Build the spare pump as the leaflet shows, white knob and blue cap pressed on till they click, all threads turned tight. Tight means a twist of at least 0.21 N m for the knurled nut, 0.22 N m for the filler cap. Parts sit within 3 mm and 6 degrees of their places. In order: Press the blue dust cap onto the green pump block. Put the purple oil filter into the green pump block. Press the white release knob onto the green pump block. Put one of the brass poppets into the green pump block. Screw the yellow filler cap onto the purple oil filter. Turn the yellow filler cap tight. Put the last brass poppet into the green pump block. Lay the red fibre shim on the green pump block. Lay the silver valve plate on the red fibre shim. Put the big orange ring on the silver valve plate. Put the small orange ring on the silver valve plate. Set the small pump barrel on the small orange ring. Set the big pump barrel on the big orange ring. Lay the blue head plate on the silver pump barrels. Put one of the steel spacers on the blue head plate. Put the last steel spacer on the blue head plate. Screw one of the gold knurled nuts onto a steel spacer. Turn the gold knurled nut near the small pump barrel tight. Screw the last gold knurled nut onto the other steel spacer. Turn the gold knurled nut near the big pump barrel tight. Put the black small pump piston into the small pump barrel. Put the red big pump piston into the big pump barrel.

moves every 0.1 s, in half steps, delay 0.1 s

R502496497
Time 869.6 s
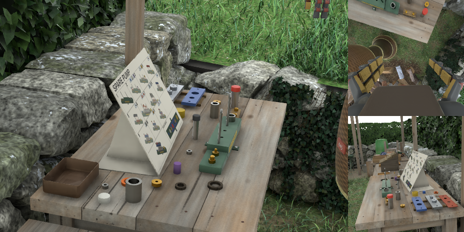C522 R623597743500600499492501600132e655470661

B501496500
B504486500
B508474500
B512462500
B516452500
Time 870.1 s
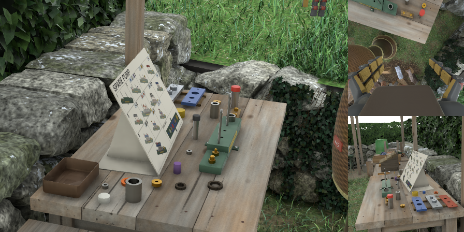C522 R620597751500600500492500600132e651471672

R498502509 B518445500
B518442500
B517443501
B516448501
B514455500
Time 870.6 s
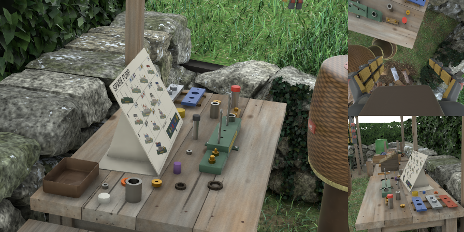C522 R607598783500600499492501600132e639470700

B511465500
B507478500
B503491500
hold
hold
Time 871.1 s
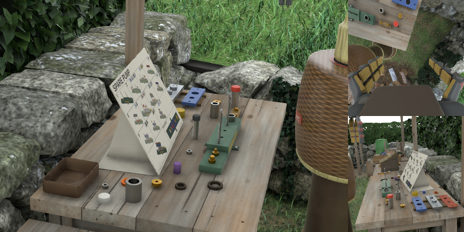C522 R603597791500600499492501600132e635470709

hold
hold
hold
hold
hold
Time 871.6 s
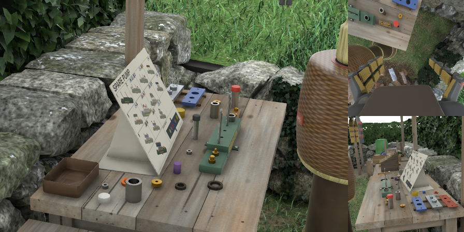C522 R603598792500600499492501600132e635471711

hold
hold
hold
R502504501
R503514500e498518506
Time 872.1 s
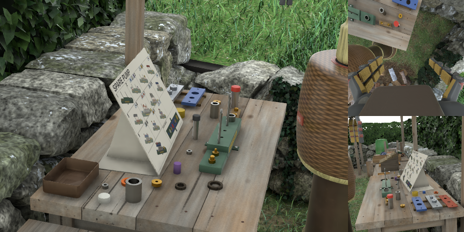C522 R603598792500600499492501600132e635471711

R503526497e499532502
R504534495e499542502
R503540497e498544506
R503548497e497546510
R501544498e497544507
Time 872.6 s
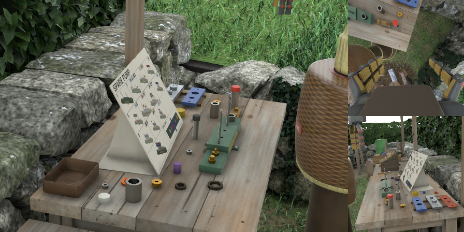C522 R603609792500600499492501600132e635481711

R501538498e499542504
R504536498e499542504
R503536497e500542503
R503536497e497542503
R503534497e497542503
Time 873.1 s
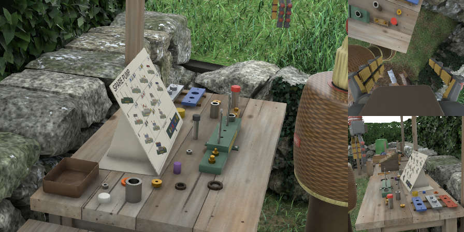C522 R603620792500600499492501600132e635492711

R504536498e499542504
R503538500e499542504
R501536498e499542504
R501534498e497542503
R503536497e499542504
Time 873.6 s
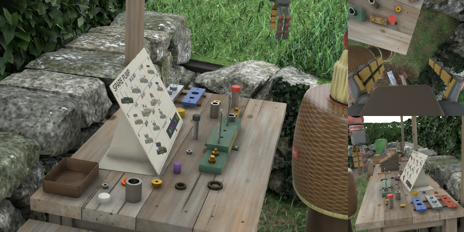C522 R603631792500600499492501600132e635503711

R503536497e499542504
R503538497e499542504
R501536498e499542504
R501536498e499542504
R504530498e499540502
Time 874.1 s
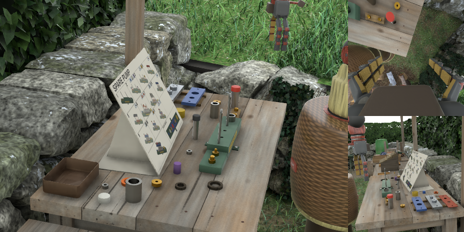C522 R603642792500600499492501600132e635514711

R504522498e501536498
Re500522500
R501500498
R501496498
hold
